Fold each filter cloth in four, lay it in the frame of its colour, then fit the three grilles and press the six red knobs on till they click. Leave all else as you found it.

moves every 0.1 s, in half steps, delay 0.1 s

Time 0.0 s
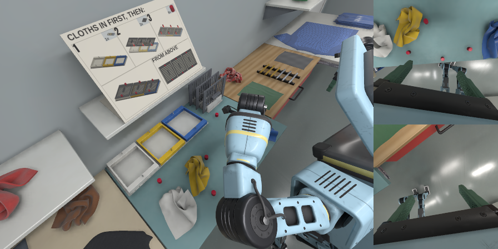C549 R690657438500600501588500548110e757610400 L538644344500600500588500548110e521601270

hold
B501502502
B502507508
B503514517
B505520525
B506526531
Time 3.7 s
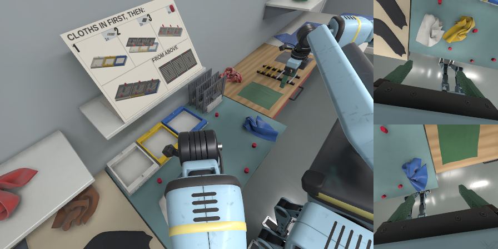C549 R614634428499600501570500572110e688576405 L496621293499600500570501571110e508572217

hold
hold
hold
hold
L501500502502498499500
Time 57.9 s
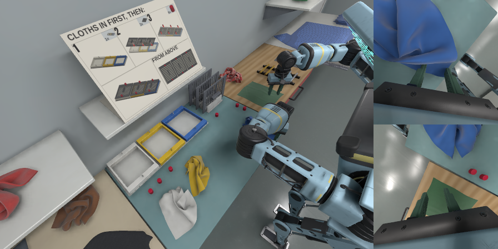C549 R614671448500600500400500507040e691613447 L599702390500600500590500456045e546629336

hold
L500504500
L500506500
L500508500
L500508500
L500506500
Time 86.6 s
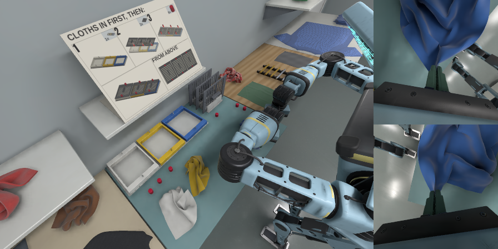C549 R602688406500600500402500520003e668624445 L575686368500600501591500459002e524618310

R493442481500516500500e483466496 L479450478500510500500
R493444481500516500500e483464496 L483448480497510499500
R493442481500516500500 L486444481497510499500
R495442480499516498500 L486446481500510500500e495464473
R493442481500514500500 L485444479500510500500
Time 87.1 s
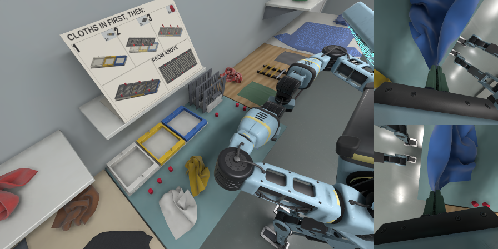C549 R600671400500600500407500536003e663614444 L569671362501600500587500450002e521608300

R493444481500514500500 L485444479500508500500
R493444481500516500500 L486446481500508500500
R494442483500516500500 L484444482498510501500
R495442480500516500500 L486444481498510501500
R495442480499516498500 L486444481500510500500
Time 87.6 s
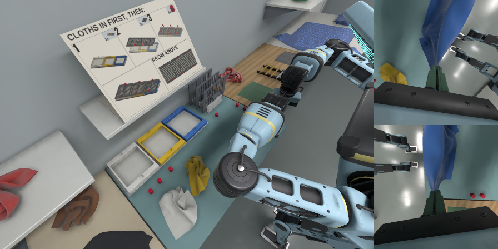C549 R598655395500600500413499549003e659605441 L565655356500600500582500442002e519601292

R493444481499516498500 L486446481499510498500
R493444481500516500500e483460485 L486444481499508498500
R493442481500516500500e488458484 L486444481500508500500e503472470
R496442482500514500500 L485446479500510500500
R494444483500514500500 L486446481500510500500
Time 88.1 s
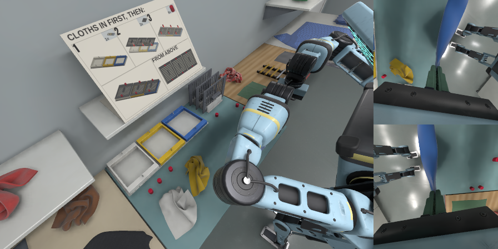C549 R596639390500600500421500562003e655595438 L561640351501600501577500436002e520595285

R494450483500514500500 L488452484498508501500
R494462487500510500500 L488462489498506501500
R496472490500508500500 L492472491500504500500
R500484496 L497484495
R499494498 L499494498500502500500
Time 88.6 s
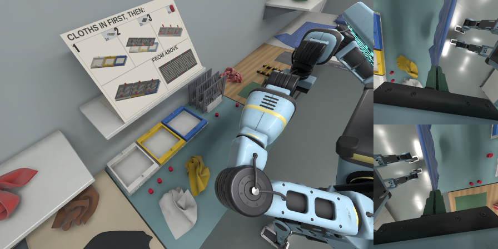C549 R595628386500600500428500569003e653590435 L558629347500600500573500431002e520592282

hold
L498500501
hold
hold
hold
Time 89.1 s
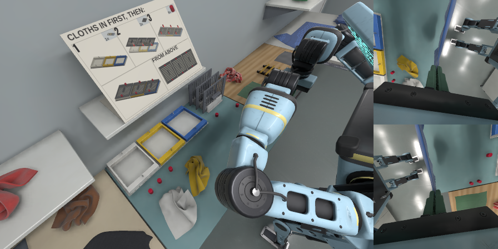C549 R595628386500600500428500569003e652590435 L557628347500600500572500431002e520592282

hold
hold
hold
hold
hold
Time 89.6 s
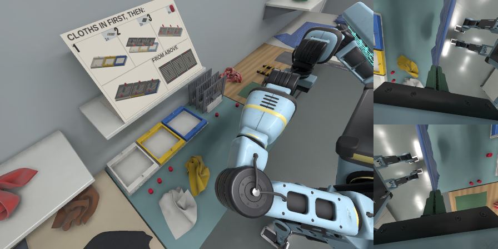C549 R595628386500600500428500569003e652590435 L557628347500600500572500431002e520592282

hold
hold
hold
hold
hold
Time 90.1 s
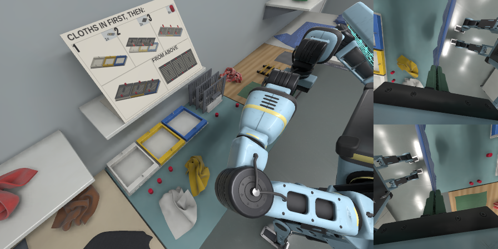C549 R595628386500600500428500569003e652590435 L557628347500600500572500431002e520592282

hold
hold
L502500499
R502500499 L502502496
R506504494 L506506494
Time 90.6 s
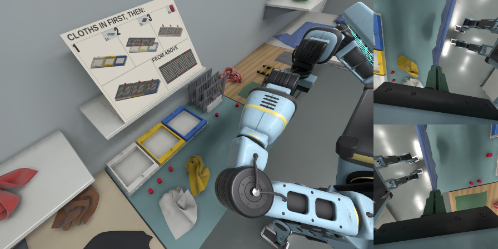C549 R595628386500600500428500569003e652590435 L558629347500600500572500431002e520592281

R511510491 L508510490
R517514485 L515514483
R523518481 L522518479
R526522477 L526522477
R526524477e503500501 L525524475498500501500
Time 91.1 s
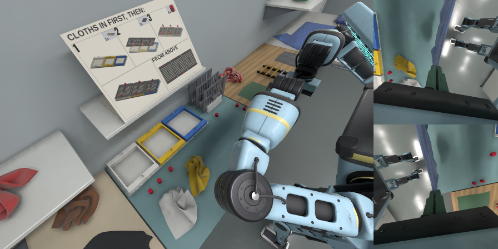C549 R599631382500600500428500569003e653591435 L562632343500600501572500431002e519593280

R526524477 L523526476
R524526478 L521526477
R518530484 L519530481e499504494
R513534487 L513534487
R507538493 L506538491
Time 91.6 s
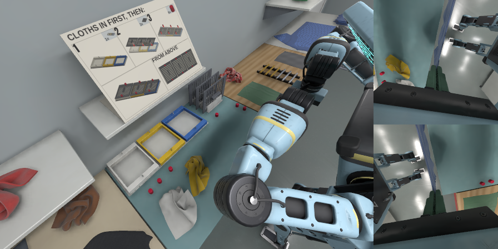C549 R605639376500600500428500569003e653593436 L568640337500600500572500431002e519595278

R503542498 L502540496
R502542499 L500542500
R501544502 L500544500
R500544500 L500544500
R500542500e497516502 L497542499
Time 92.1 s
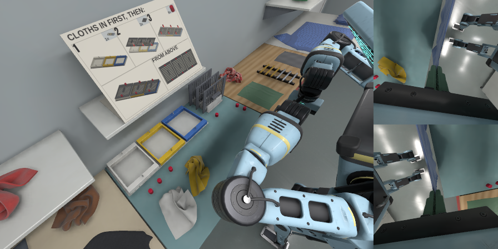C549 R606649376500600500428500569003e652598437 L568650337500600500572500431002e518600279

R499542503 L497542502
R496542505 L495540503e498514501
R492540510 L491538508e498512501
R488536515 L487538513e498518504
R485538517502502499500 L483538515e496526505
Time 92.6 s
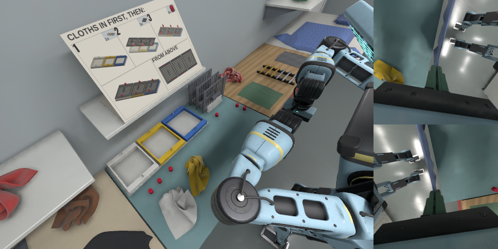C549 R605660377500600500428500569003e652604438 L567661338500600500572500431002e517605279

R481534519 L482532516e498522504
R481534519 L480532517
R481534519 L481534519
R482534521 L479534520
R482534521 L479534520
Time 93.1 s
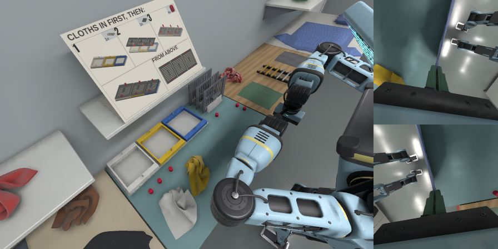C549 R599671382500600500428500570003e651611439 L562672343500600500572500431002e516613281

R481536519 L481534519
R481536519 L481532519
R480532522 L479532520
R479530523 L478530521
R477526524 L474526523
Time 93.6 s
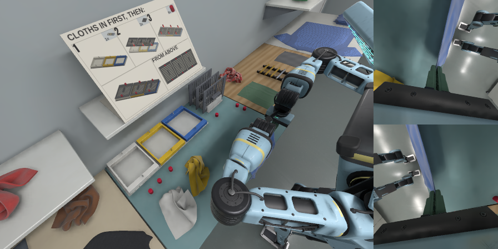C549 R595680387500600500428500570003e651616439 L557681348500600500572500431002e516617283

R475524525 L473524524
R474522526 L474520526e501504513
R472520527e493506497 L472520527e501502513
R473518529e493504497 L470518528
R471518530e493506497 L470518528
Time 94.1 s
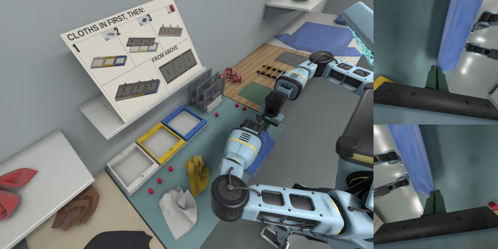C549 R588686394500600500428500570003e649620438 L550688355500600500572500431002e516620286

R472522527 L472520527
R472520527 L472518527
R473518529 L470516528502500499500
R471514530 L470516528
R469512529 L470512528500500500500
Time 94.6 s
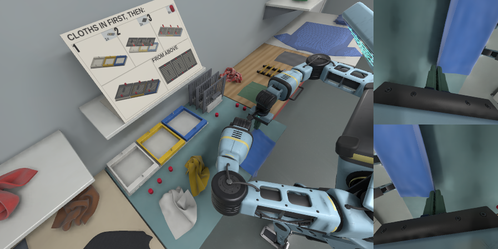C549 R580692401501600500428500570003e647623437 L542693362500600500572500431002e517622290

R469508529 L469508529
R470506531 L470504531
R470504531 L470504531e507496522
R470502531 L469502529
R468502532 L467500530
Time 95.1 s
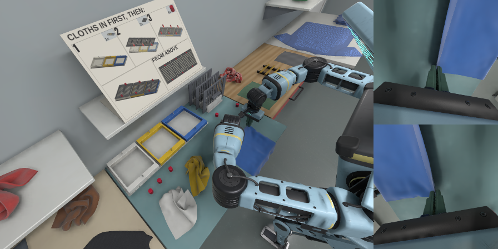C549 R570694410501600500429500570003e642625434 L533695371500600500572500431002e519624297

R470504531 L470504531
R470502531 L468502532
R470502531e480498487 L469502529
R469502529e478498483 L469502529
R470500531501500502500e478502483 L470502528
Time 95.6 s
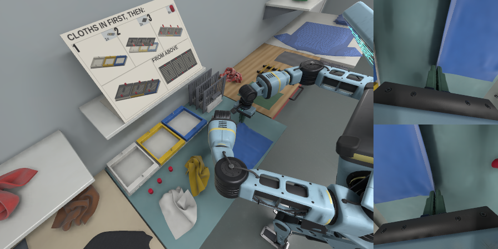C549 R562695419501600500429500570003e636626430 L524696379500600500572500431002e522625304

R472500527e481502484 L472500527
R479504520 L478504521
R486502516 L483500515
R492500510 L491498508
R496500505 L498500504
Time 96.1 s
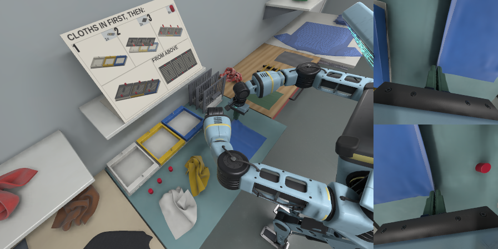C549 R556695424500600500428500570003e632626427 L518696385500600500572500431002e524626309

hold
hold
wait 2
R502498499 L501498497
R504494495 L504496495
R506492491 L506492491
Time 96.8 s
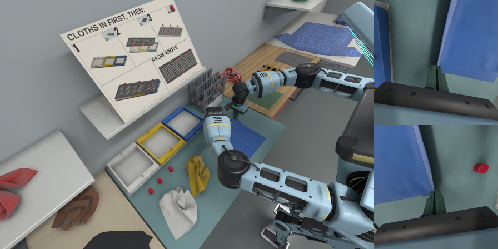C549 R556695425500600500428500570003e632626426 L518696385500600500572500431002e524626309

R512488485 L511486488
R514484482 L515482483
R518480479 L518482479e490482480
R520480478 L518482479
R518484477497498499500 L521482480
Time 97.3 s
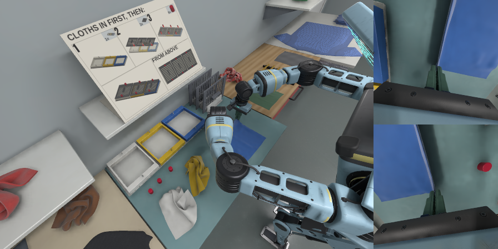C549 R560691420500600501428499570003e636623430 L522692381499600500572501431002e521622304

R521488477 L522486479499502498500
R523490476 L521490477
R525492475 L523492476
R525494475e512488509 L524494478
R525494475 L524494478
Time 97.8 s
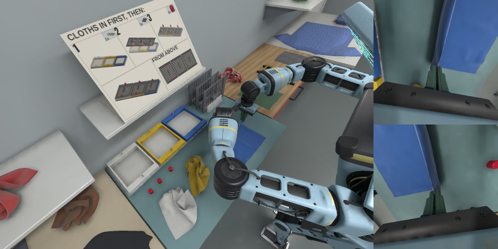C549 R565688414500600500428500569003e640622433 L527689376500600500572500430002e520621299

R526494477 L523494476
R525498475 L523498476
R523498476 L524498478
R526502477 L523502476
R526506477 L523506476
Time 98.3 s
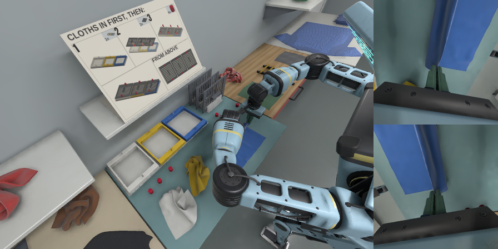C549 R572687408500600500428500569003e643621435 L534688369500600500572500430002e518620294

R524510478 L522512479
R523512476 L522514479
R523514476 L522514479e497500488
R522516479 L521514477
R522516479e508500505 L520514478
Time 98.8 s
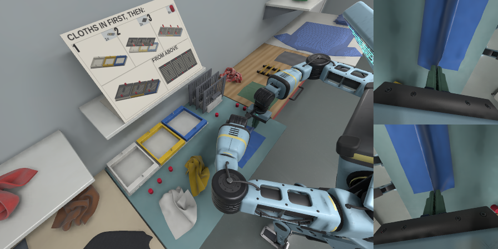C549 R578689401500600500428500569003e646622437 L540690363500600500572500430002e517621291

R521516480 L519516481
R518514484 L517516485
R514516489 L511516488
R509518492 L509518492
R504518495 L504518495
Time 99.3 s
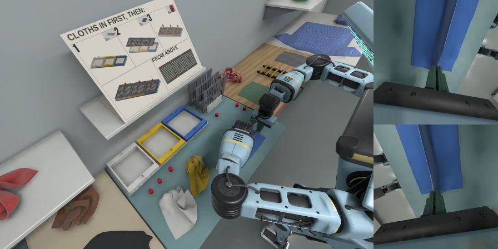C549 R584694396500600500428500569003e648624437 L545695359500600500571500430002e517624288

R501516497 L502516499
R500512500 L500512500
R500510500 L500510500
hold
hold
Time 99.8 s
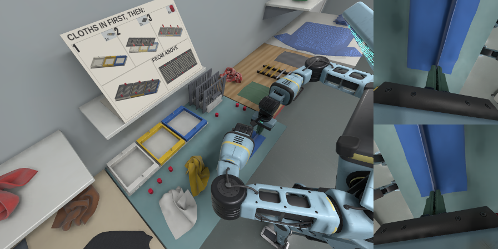C549 R584697396500600500428500569003e647626437 L545698358500600500572500430002e517626288

R500500500
hold
L500500500
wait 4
R500502500 L502502499
R502504499 L502504499
R502506499 L502506499500498500500
R502508499 L502508496
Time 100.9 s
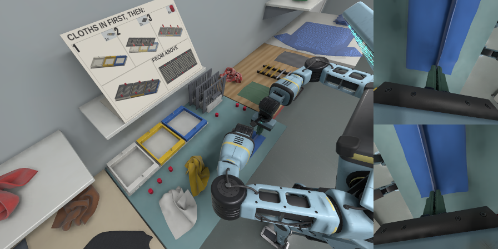C549 R584698396500600500428500569003e647626437 L546699358500600500572500431002e517626288

R502508499502502499500 L502508496
R502508499 L502508496
R500506500 L503508498
R500504500
L502504499
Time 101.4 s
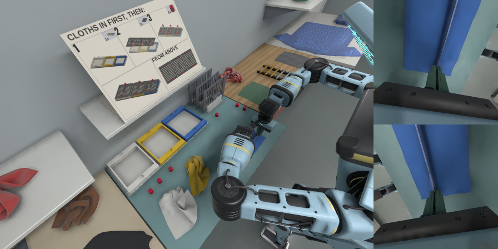C549 R584700395500600500428500570003e647627437 L546701357500600500572500431002e517627288

hold
hold
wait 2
R500502500500500500514 L500500500501500502515
R502502499500500500504 L501500497501500502504
R503500498 L502500496500500500506
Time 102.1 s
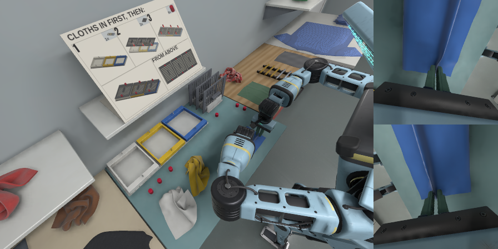C549 R585701395500600500428500570016e647627437 L547701357500600500572500431012e517627288

R505500497500500500495 L503500498
R505500497500500500516 L505500497500500500512
R506500494 L506500494
R507500493500500500508 L505500492500500500509
R507500493 L506500494
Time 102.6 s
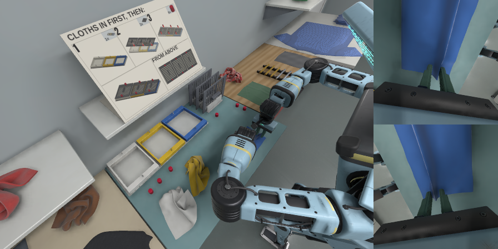C549 R586700394500600500428500570026e647627437 L548701356500600500572500431026e517627287

R506500494500498500509 L506500494500500500508
R506500494 L506500494
R506498494500500500508 L506498494500500500509
R506494494 L506494494e499490498
R504490495 L504490495
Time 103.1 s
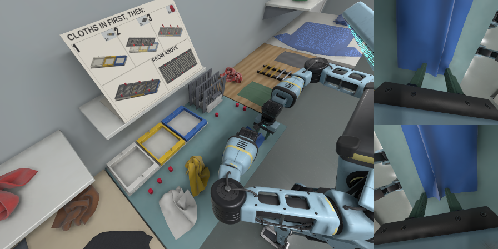C549 R588700393500600500428500569045e648628437 L549701354500600500572500431045e517627286

R503482498 L505482497
R503472498 L503472498
R502462499 L502462499
R500460500 L500460500
R500460500e502472503 L500460500
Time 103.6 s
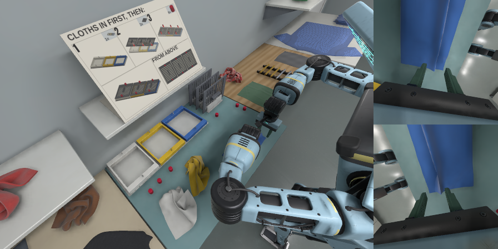C549 R588693392500600500428500569045e649624438 L550694354500600501572501431045e516624285

R500464500 L499464498498500501500
R500472500 L500472500
R500480500 L501480502
R500490500 L500490500
R498496501 L500496500
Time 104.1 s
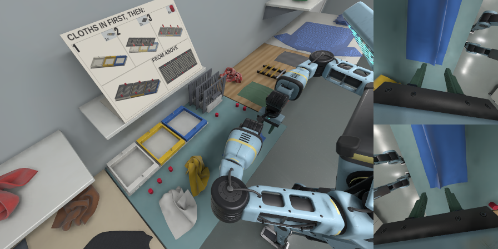C549 R589685392500600500428500569045e649619438 L550686354499600500572500431045e516620285

hold
hold
R500500500
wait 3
R500502500500500500497
R497508502500500500497
R496512505500500500492
R493518507
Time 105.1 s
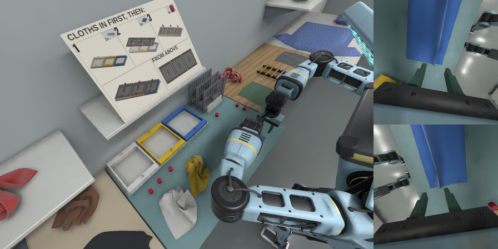C549 R588686392500600500428500569036e649620438 L550686354499600500572500431045e516619285

R491526508498500501493
R489530509
R489528512500500500497
R491526508
R493526504
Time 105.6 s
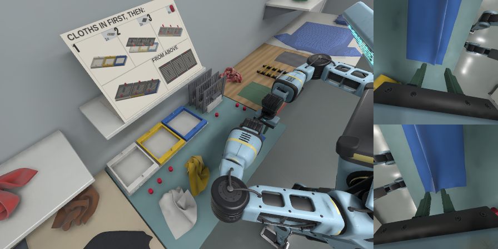C549 R585693395500600500428500569026e648624437 L550686354499600500572500431045e516619285

R497522502
R498518501
R500518500
R500516500
R500512500
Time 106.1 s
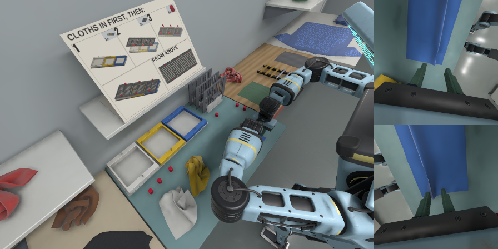C549 R585698395500600500428500569026e648627437 L550686354499600500572500431045e516619285

R500508500e497494499
Re497494499
hold
hold
hold
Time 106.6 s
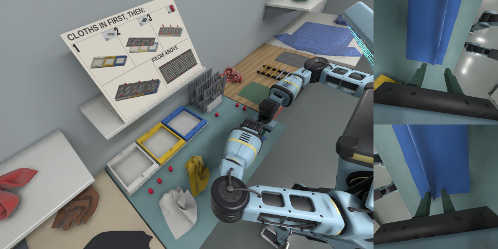C549 R585700395500600500428500569026e647627437 L550686354499600500572500431045e516619285

R500502500
R500504500
R500504500
R500504500
R500504500
R500504500
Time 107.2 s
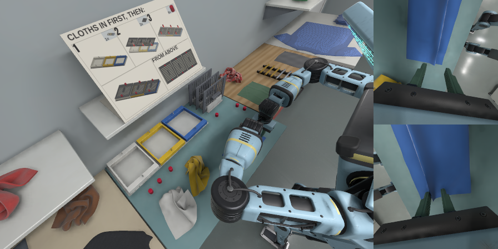C549 R585701395500600500428500569026e647627437 L550686354499600500572500431045e516619285

hold
R500504500
hold
R500504500
hold
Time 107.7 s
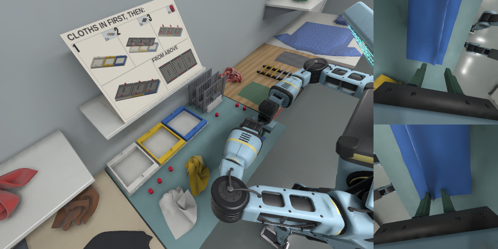C549 R584702395500600500428500569026e647628437 L550686354499600500572500431045e516619285

R500504500
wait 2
R502504499500500500504
R503504498500500500507
R503504498
R503504498500500500503
R505504497
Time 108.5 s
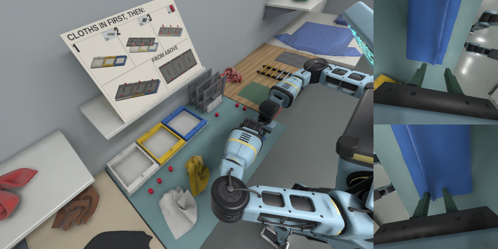C549 R585702395500600500428500569036e647628437 L550686354499600500572500431045e516619285

R505504497499500498504
R505504497
R504504495500500500504
hold
R505504497500500500503
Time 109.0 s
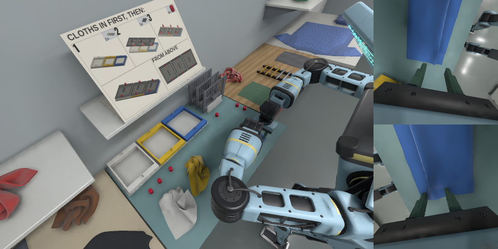C549 R586702394499600500428499569043e647628437 L550686354499600500572500431045e516619285

R505504497
hold
R503504498
hold
hold
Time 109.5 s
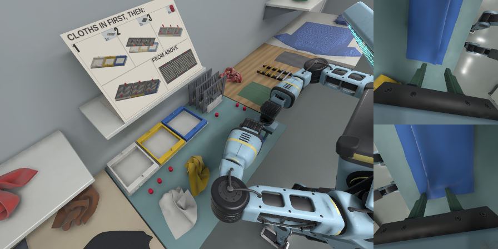C549 R586702394499600500428499569046e648628437 L550686354499600500572500431045e516619285

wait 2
L500502500
L498506501
L497512502500500500497
L496518505
L497524507
L495528508502502499500
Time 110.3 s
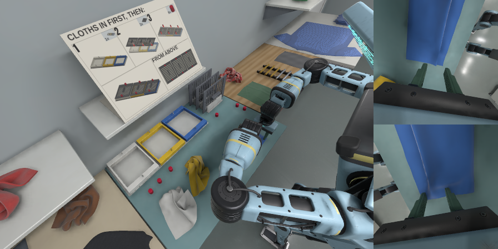C549 R586702394499600500428499569046e648628437 L550689354499600500572500431042e516621286

L494528506e501508502
L496526505
L498522504
L498520501
L500516500
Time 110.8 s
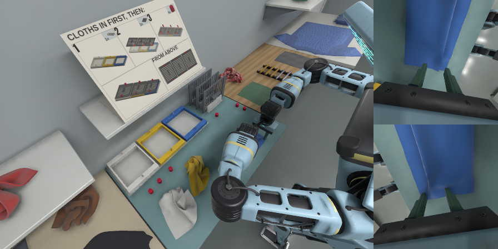C549 R586702394499600500428499569046e648628437 L549696355500600500572500430042e517624287

L500516500
L500516500
L500516500
L501514502
L501510502
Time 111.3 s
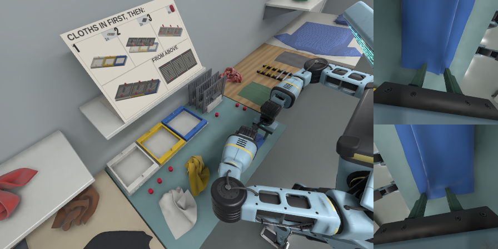C549 R586702394499600500428499569046e648628437 L549700355500600501572501430042e517626287

L500508500
hold
hold
hold
L500500500500500500493
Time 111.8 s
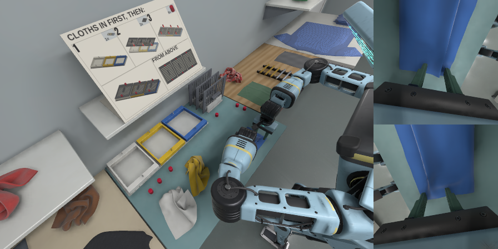C549 R586702394499600500428499569046e648628437 L549702355500600501572501430042e517627287

hold
hold
hold
L498500501500500500495
hold
